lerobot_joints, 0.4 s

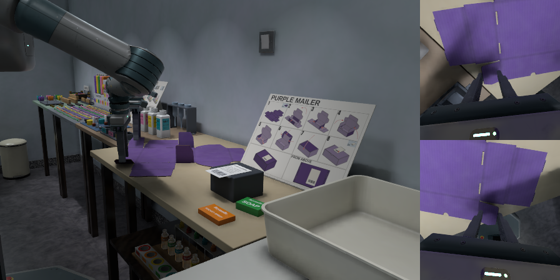R joints 62 23 -103 119 -127 77 -63, 404 -22 42, 3 10 -99, -27 -96 -10, 43. L joints 65 54 -97 110 70 -65 43, 491 287 44, -3 -10 -99, -27 -96 11, 42. Torso joints 820. Base. Camera 312 -1297 386, 31 92 -22, 95 -32 0
{"right_j1.pos": 62.5, "right_j2.pos": 23.2, "right_j3.pos": -102.9, "right_j4.pos": 118.5, "right_j5.pos": -126.8, "right_j6.pos": 77.4, "right_j7.pos": -63.0, "right_grip.pos": 33, "left_j1.pos": 64.5, "left_j2.pos": 54.4, "left_j3.pos": -97.2, "left_j4.pos": 109.7, "left_j5.pos": 69.9, "left_j6.pos": -65.2, "left_j7.pos": 43.3, "left_grip.pos": 33, "t1.pos": 820.3, "forward.pos": 0.0, "left.pos": 0.0, "turn_left.pos": 0.0}

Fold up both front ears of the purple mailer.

{"right_j1.pos": 64.3, "right_j2.pos": 19.9, "right_j3.pos": -100.6, "right_j4.pos": 118.3, "right_j5.pos": -126.2, "right_j6.pos": 76.1, "right_j7.pos": -61.3, "right_grip.pos": 32, "left_j1.pos": 65.2, "left_j2.pos": 53.5, "left_j3.pos": -95.2, "left_j4.pos": 114.3, "left_j5.pos": 72.7, "left_j6.pos": -65.5, "left_j7.pos": 46.8, "left_grip.pos": 31, "t1.pos": 819.3, "forward.pos": 0.0, "left.pos": -0.2, "turn_left.pos": 0.0}
